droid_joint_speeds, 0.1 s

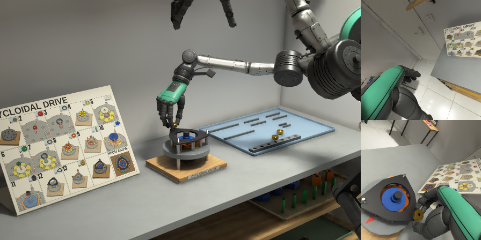R joints 52 37 -20 51 72 -78 -63, 600 -371 934, 2 0 -100, 62 78 1, 23, tips 15 26 124, 24 65 125, 6 63 126, -10 40 66, -21 39 60. L joints 98 27 -38 79 52 -115 30, 540 188 1366, 0 1 -100, -100 0 0, 96, tips 15 12 123, 21 -106 124, 4 -106 125, -13 -107 122, -28 -104 102. Torso joints 328. Base. Camera 624 1384 1572, -3 -94 -34, -100 3 0

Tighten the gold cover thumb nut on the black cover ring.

[-0.74, 0.28, 0.13, 1.24, -0.69, 0.72, 2.24, 0.95, 0.005, 0.060, -0.016, -0.001, -0.031, -0.011, 0.000, -0.028, -0.012, 0.000, -0.001, -0.019, 0.002, -0.004, -0.020, 0.00, 0.00, 0.00, 0.01, 0.00, -0.01, 0.01, 0.00, 0.000, 0.000, 0.000, 0.000, 0.000, 0.000, 0.000, 0.000, 0.000, 0.000, 0.000, 0.000, 0.000, 0.000, 0.000, 0.000, 0.000, 0.000, 0.00]
